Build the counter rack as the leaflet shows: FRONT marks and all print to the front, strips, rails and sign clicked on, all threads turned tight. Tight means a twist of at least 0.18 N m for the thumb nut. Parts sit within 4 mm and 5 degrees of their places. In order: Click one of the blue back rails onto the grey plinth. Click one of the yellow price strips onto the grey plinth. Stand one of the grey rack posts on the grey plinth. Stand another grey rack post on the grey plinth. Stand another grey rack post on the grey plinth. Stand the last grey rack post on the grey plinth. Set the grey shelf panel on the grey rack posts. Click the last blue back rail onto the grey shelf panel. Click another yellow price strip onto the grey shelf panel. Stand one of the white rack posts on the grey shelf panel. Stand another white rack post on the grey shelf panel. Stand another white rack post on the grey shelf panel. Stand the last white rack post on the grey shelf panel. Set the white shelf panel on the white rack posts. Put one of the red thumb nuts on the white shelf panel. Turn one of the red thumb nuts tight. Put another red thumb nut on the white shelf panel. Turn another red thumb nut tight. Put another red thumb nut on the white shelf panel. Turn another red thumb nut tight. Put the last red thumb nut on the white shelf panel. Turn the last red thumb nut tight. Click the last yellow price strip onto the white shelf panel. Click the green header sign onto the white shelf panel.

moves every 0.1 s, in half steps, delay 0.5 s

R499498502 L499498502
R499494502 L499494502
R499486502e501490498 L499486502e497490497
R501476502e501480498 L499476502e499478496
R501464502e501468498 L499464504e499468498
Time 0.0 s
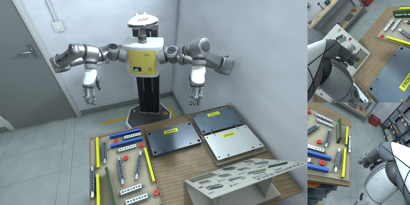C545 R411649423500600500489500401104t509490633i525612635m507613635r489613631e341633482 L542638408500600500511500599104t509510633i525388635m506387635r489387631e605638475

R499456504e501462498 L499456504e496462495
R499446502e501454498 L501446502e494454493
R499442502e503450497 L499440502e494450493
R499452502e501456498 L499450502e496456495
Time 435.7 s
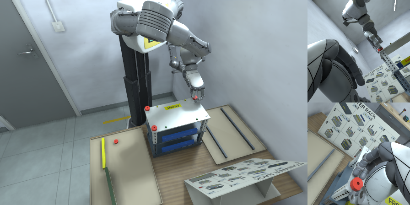C545 R549647413500600500538500408034t514526634i526575636m507576636r489543571e493542389 L556675480518542411492591541019t512492634i522458620m505457616r489459615e530653617

Rt501506500i500494500m499494500
Rm500494500
Rt501505500i500495500m500495500
Rt500504499i499497499m500497499
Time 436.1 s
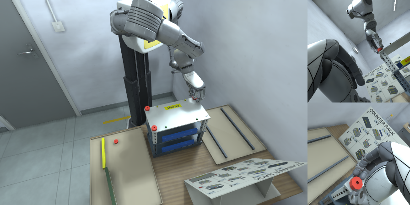C545 R549647413500600500559500420034t514526634i526575636m507576636r489543571e487540387 L556675480518542411492591541019t512492634i522458620m505457616r489459615e530653617

Rt501514496i499493498m500493497r500500498
Rt502523492i498489496m499489495r500500497
Rt502523492r500500497
Rt502523492i498488496m499489495r500500497
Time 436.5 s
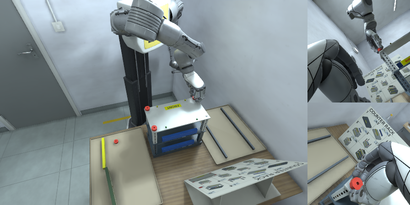C545 R549647413500600500559500419024t515530634i526570636m507570636r489543571e487540387 L556675480518542411492591541019t512492634i522458620m505457616r489459615e530653617

Rt502522492r500500497
R498496501500506500500t501522493r500500497
R498496501500516500500t501521493i498489497m500490496r500500497
R499498502499534498500t501520493m500491496r500501497
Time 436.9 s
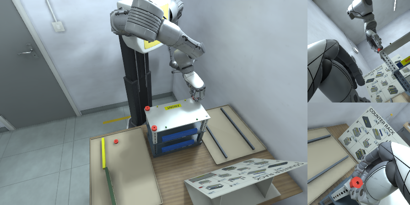C545 R549647413500600500559500419018t516534634i526568635m506567635r489543569e487540387 L556675480518542411492591541019t512492634i522458620m505457616r489459615e530653617

R499498502500566500500t501518494i499490497m500492497r500501497
R499498502500594500500t500517495i499491497
R499498502498606501500t500517495r500501498
R499498504499608502500t500516495m500493497
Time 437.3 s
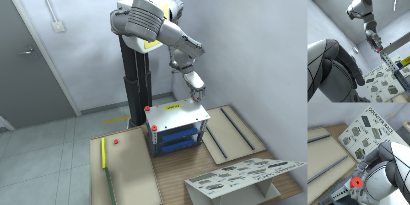C545 R549647413500600500557500418018t516534634i526568635m506567635r489543565e487540387 L556675480518542411492591541019t512492634i522458620m505457616r489459615e530653617

R499498504501608502500t500515496i498492498r500501499e545542518
R499498502500608500500t500514496r500502499
R498498501500608500500t500514496i499492498m500494498
R498498501500608500500t499513496i499493498
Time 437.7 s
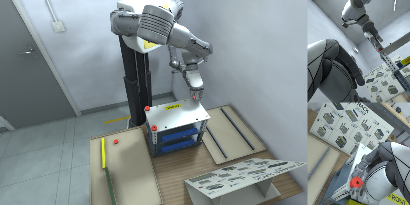C545 R549647413501600500508500400018t516533634i526568635m506567635r489544562e496545390 L556675480518542411492591541019t512492634i522458620m505457616r489459615e530653617

R498498501500608500500t499512496
R498498501500608500500t499511497m500495498
R498498501502608499500t499511497i499494498
R498498501502606499500t499511497i499493498e468532478
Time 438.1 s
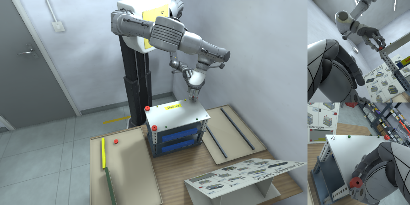C545 R549647414500600499435500424018t516533634i526568635m506567635r489546560e505554393 L556675480518542411492591541019t512492634i522458620m505457616r489459615e530653617

R498498499500606500500t499512497
R498498501499608498500t499513497m500494498
R498498501499608498500t499512496
R496498499499606498500t499511497m500495498
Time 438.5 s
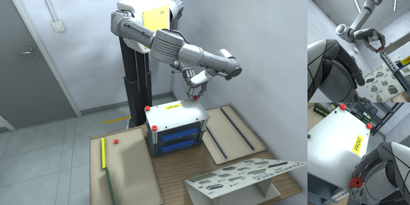C545 R550647414499600499400499493019t516533634i526568635m506568635r489547560e505564392 L556675480518542411492591541019t512492634i522458620m505457616r489459615e530653617

R496498499501606498500t498510497i498494498m500496498
R496498501501608498500t498510497
R496498501501608498500t498511497
R496498501499608498500t499513496i499493498m500495498e403486477
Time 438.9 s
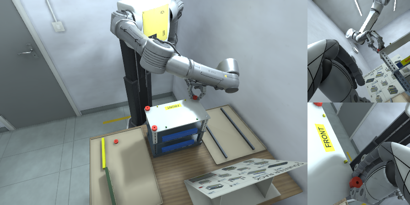C545 R550647413499600499424500565019t516533634i526568635m506568635r489547560e496570386 L556675480518542411492591541019t512492634i522458620m505457616r489459615e530653617

R498498501499608498500t499516495i499492497m500493497
R496498501499606498500t499516495i499491497
R497498503499606498500t499516495
R497498503501594496500t499518494i498490497m500492497
